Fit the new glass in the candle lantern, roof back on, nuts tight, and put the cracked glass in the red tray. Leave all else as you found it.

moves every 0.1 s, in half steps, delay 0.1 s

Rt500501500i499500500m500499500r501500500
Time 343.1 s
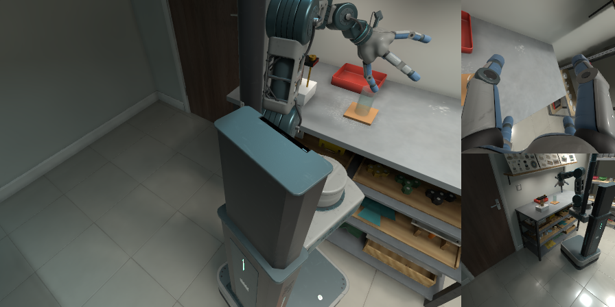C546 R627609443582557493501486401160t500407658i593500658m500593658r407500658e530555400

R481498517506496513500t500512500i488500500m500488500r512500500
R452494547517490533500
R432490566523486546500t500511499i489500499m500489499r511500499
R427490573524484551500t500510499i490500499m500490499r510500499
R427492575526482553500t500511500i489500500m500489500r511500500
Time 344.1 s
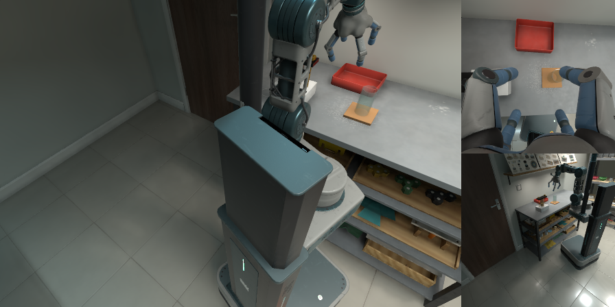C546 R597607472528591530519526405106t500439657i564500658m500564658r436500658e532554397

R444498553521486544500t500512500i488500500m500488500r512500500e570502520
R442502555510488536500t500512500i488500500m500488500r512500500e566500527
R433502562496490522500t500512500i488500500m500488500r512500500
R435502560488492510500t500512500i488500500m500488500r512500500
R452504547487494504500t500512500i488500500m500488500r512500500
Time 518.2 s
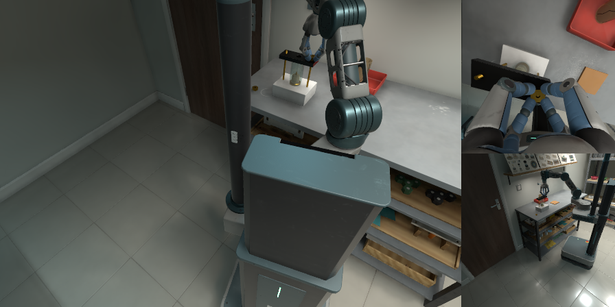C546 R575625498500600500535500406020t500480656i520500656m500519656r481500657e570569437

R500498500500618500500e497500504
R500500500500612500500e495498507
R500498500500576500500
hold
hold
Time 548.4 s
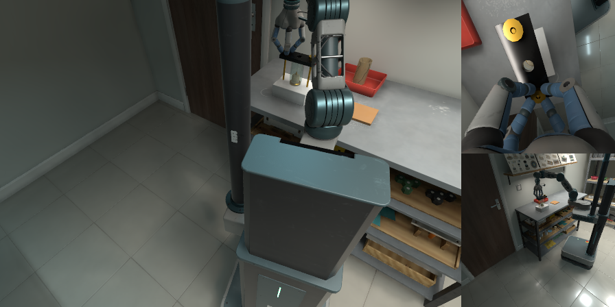C546 R552625516500600499404500526021t500480655i520500656m500521656r480500656e564569448

R500496500500616500500
R500496500500616500500e497502495
R500498500500616498500
R500498500502616500500
R500498500502616500500e495502495
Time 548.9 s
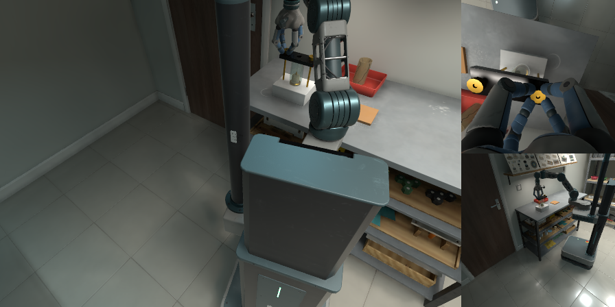C546 R551625516500600500476500597021t500480655i520500656m500520656r480500656e564569446

R500496500500616500500
R500496500500616500500
R500498500500616500500
R500498500500614500500
R500498500500614500500
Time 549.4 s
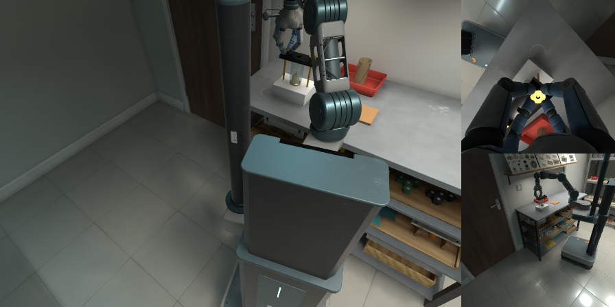C546 R551625516500600500573500568021t500480655i520500656m500520656r480500656e561569445

R500498500500616498500
R500498500502616498500
R500498500502616498500
R502498500500614498500
R500498500500614498500
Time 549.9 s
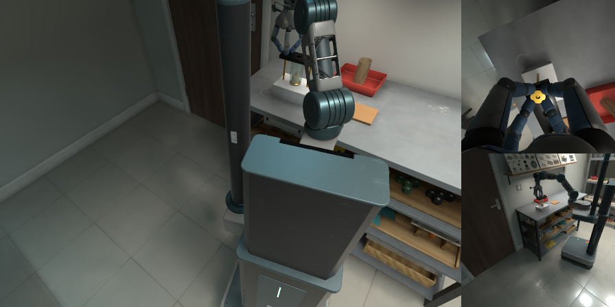C546 R552625516499600500595501469021t500480655i520500656m500520656r480500656e555570448

R500498500500616498500
R502498500500616498500
R500498500500616498500
R500498498500616498500
R500498498500602498500t500515492
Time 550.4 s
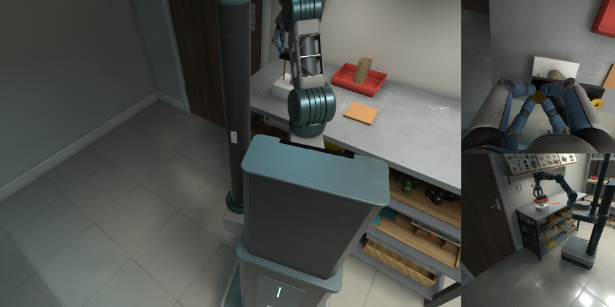C546 R552625516500600500520500402021t500481655i519500656m500521656r480500656e546569451

R500498498500560498500
hold
hold
Rt500513493i475500485m500475485r526500484
Rt500506497i488500494m500488494r512500494
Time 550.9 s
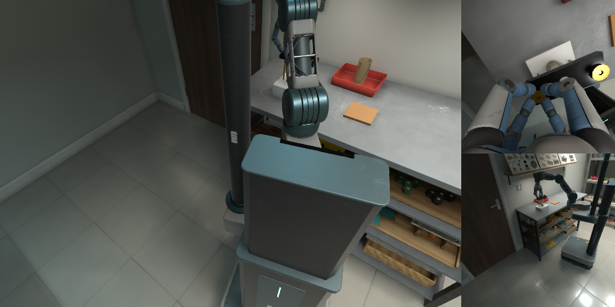C546 R552625516500600500473500404021t500481655i519500656m500520656r480500656e544569451

Rt500499500i501500500m500501500r499500500
Rt500497500i503500500m500503500r497500500
Rt500496500i504500500m500504500r496500500
Rt500490501i511500500m500510500r490500500
Rt500490502i511500501m500510501r490500501
hold
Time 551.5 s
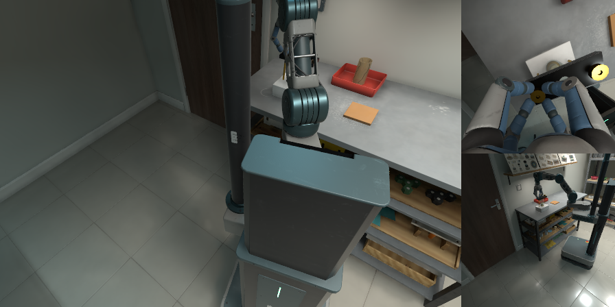C546 R552625516500600500473500404031t500475656i524500656m500525656r475500656e544569451

R500500500t500496501
hold
hold
R500492500500472500500
R500480500500434500500
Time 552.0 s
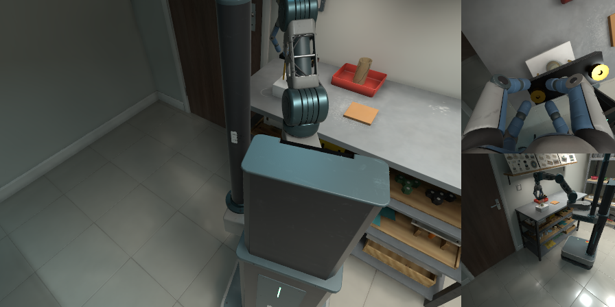C546 R552625516500600500473500404047t500467657i533500657m500533657r467500657e544569451

R502474498500418500500
R502476498500426502500
R502478500500434502500
R501476496502438500500e508482477
R500470488506442499500e480480472
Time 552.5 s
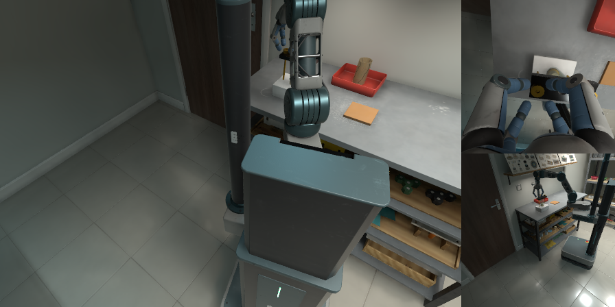C546 R552621515500600500534500406047t500467657i533500657m500533657r467500657e548564445

R497466479509446497500e475482469
R497466469513446494500e494474442
R502468454517446493500e511462409
R502462440519448495500e514464393
R496458440519448495500e513476397
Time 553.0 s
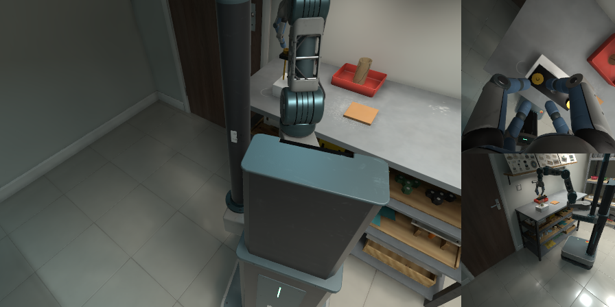C546 R552613509502600510576505435047t500467657i533500657m500533657r467500657e546557431

R496472461513464496500
hold
R500500500500498500500
hold
hold
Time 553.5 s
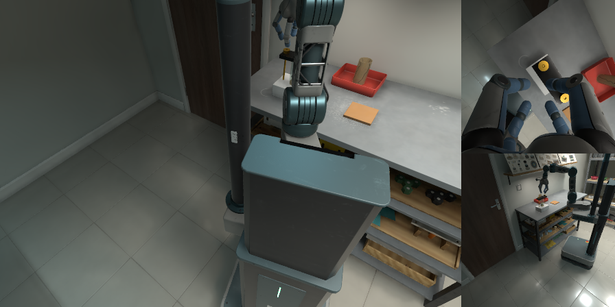C546 R551607501501598520590508458047t500467657i533500657m500533657r467500657e548554416

hold
hold
hold
hold
hold
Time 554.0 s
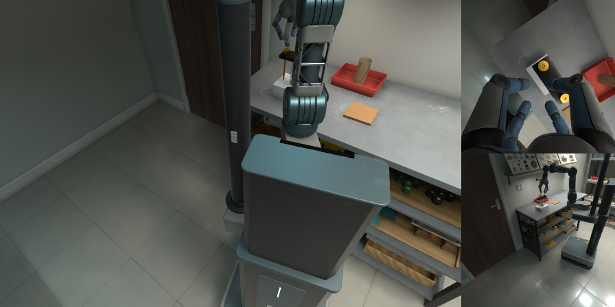C546 R551607501501598520590508458047t500467657i533500657m500533657r467500657e548554416

hold
hold
hold
hold
hold
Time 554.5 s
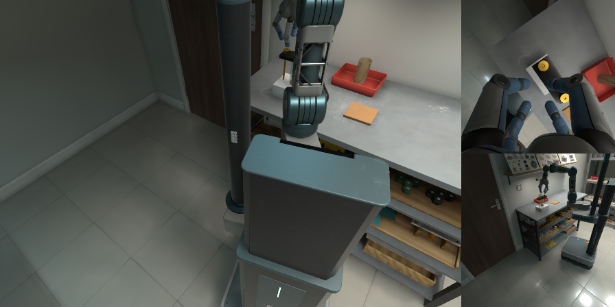C546 R551607501501598520590508458047t500467657i533500657m500533657r467500657e548554416

done
